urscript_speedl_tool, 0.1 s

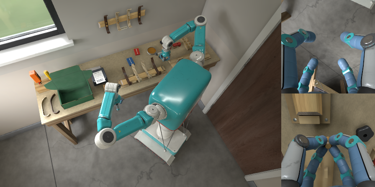R 220 1278 1044, 0 100 0, 37 -1 93, 8, tips 0 -11 122, 11 0 122, 0 11 122, -11 0 122. L -154 1157 551, 0 100 0, 90 0 44, 56, tips 0 34 123, 35 0 123, 0 -35 123, -34 0 123. Base. Camera 1363, 1 88 48, 100 -1 0

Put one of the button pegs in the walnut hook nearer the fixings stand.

speedl(in_tool([0.064, -0.234, -0.004, 0.01, 0.02, -0.02]), a=5) # right
rq_move(255) # right
set_thumb([0.000, 0.000, 0.000]) # right
set_index([0.000, 0.000, 0.000]) # right
set_middle([0.000, 0.000, 0.000]) # right
set_ring([0.000, 0.000, 0.000]) # right
speedl(in_tool([0.000, 0.000, 0.000, 0.00, 0.00, 0.00]), a=5) # left
rq_move(143) # left
set_thumb([0.000, 0.000, 0.000]) # left
set_index([0.000, 0.000, 0.000]) # left
set_middle([0.000, 0.000, 0.000]) # left
set_ring([0.000, 0.000, 0.000]) # left
set_base([0.000, 0.000, 0.00])
